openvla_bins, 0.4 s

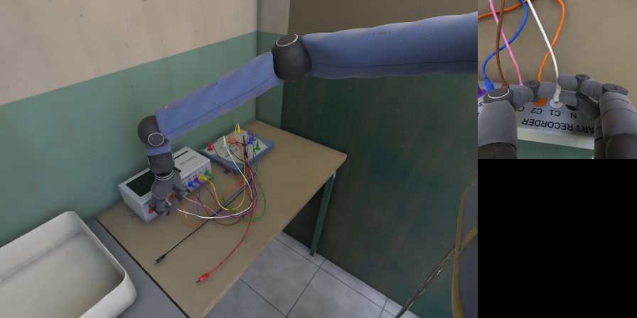R -252 175 996, -6 68 73, -65 53 -55, 2, tips 0 -13 159, 15 9 160, -15 13 161. Base. Camera 778, -2 -80 -60

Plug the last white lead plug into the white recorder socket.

125 127 130 128 128 128 0 128 128 128 128 128 128 128 128 128 128 128 128
